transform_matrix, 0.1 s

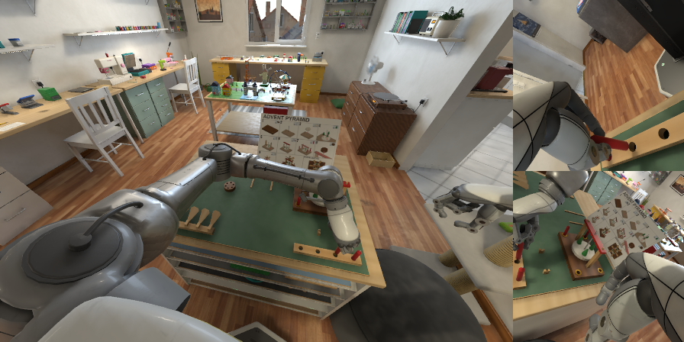R 603 -303 240, 0 0 -100, 52 85 0, 6, tips 17 35 123, 18 67 124, 7 47 80, -11 44 71. L 487 -85 98, 18 -30 -94, 85 53 -1, 1, tips 17 -39 134, 17 -64 135, 7 -48 72, -11 -44 64. Base. Camera 130 37 647, 66 35 -66, 47 -88 0
right matrix: -0.854 0.520 -0.002 0.603 0.520 0.854 0.001 -0.303 0.002 0.000 -1.000 0.240; gripper: 0.006; thumb: 0.017 0.035 0.123; index: 0.018 0.067 0.124; middle: 0.007 0.047 0.080; ring: -0.011 0.044 0.071
left matrix: -0.498 0.849 0.177 0.487 0.795 0.528 -0.300 -0.085 -0.348 -0.009 -0.937 0.098; gripper: 0.001; thumb: 0.017 -0.039 0.134; index: 0.017 -0.064 0.135; middle: 0.007 -0.048 0.072; ring: -0.011 -0.044 0.064
base: 0.000 0.000 0.000

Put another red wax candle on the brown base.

right matrix: -0.854 0.520 -0.002 0.603 0.520 0.854 0.001 -0.303 0.003 0.000 -1.000 0.240; index: 0.018 0.066 0.124
left matrix: -0.498 0.850 0.175 0.487 0.795 0.527 -0.300 -0.085 -0.347 -0.010 -0.938 0.097; gripper: 0.000; thumb: 0.018 -0.052 0.130; index: 0.019 -0.052 0.130; middle: 0.007 -0.048 0.069; ring: -0.011 -0.045 0.062
